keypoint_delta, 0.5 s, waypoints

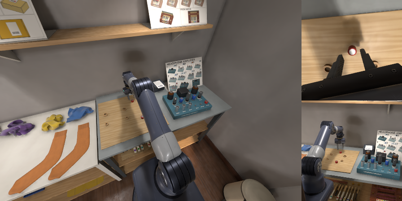R -174 654 675, 0 100 0, 83 0 56, 44. Base. Camera 1567, 0 72 70, 100 0 0

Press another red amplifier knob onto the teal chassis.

R502500501 B500501500
